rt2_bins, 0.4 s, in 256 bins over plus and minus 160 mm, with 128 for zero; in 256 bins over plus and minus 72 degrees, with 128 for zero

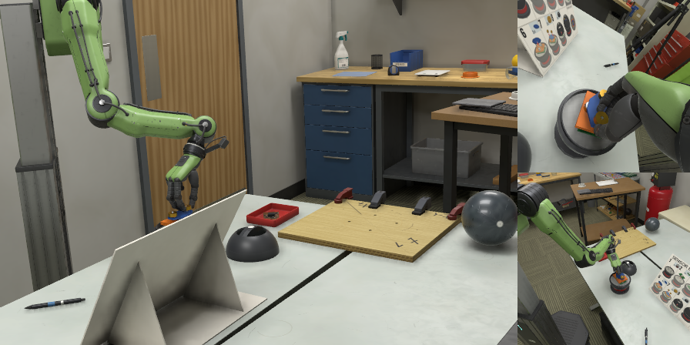R 308 -462 883, 2 -9 -100, -84 -54 3, 20, tips 14 29 124, 24 64 125, 6 63 124, -10 42 56. Base. Camera 133 -2298 1446, 20 95 -25, 97 -22 -5

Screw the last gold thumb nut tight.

0 128 127 128 140 128 193 179 128 125 128 128 132 128 128 132 128 128 128 129 128 128 128
